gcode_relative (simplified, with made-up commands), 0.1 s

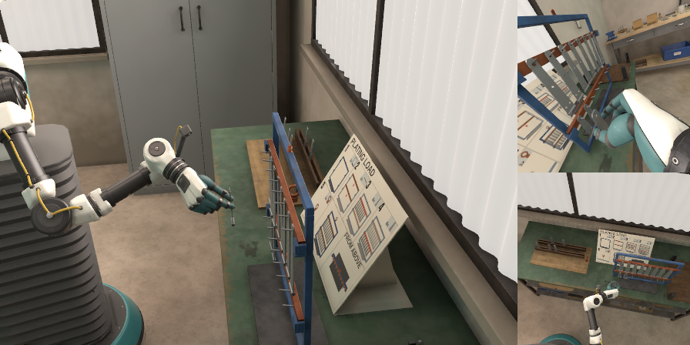R 506 -549 972, 80 -26 -54, -30 -96 1, 10, tips 15 28 125, 15 63 126, 6 44 68, -10 41 60, -22 40 55. Base. Camera 173 -1611 1681, 32 81 -49, 92 -38 -3

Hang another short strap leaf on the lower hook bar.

G91 G1 X0.0 Y0.0 Z0.0 A0.0 B0.0 C0.0 S0.0
